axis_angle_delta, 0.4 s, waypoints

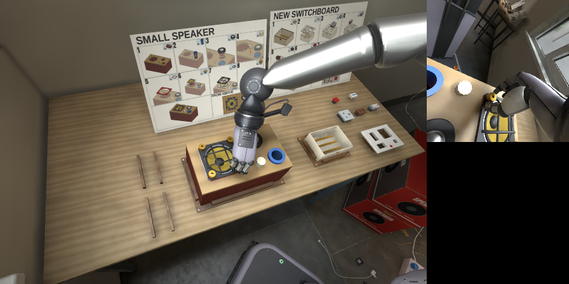R 453 -109 143, 2 0 -100, -46 89 -1, 12, tips 13 22 104, 13 56 105, 6 36 61, -8 34 55. Base. Camera 416 149 630, 23 -47 -85, -82 -57 9

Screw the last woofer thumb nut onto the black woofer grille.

position: -0.2 0.1 0.0; rotation: 0.00 0.01 1.00 47.2; gripper: 1.2; thumb: 0.0 0.0 0.0; index: 0.0 0.0 0.0; middle: 0.0 0.0 0.0; ring: 0.0 0.0 0.0
base: 0.0 0.0 0.0
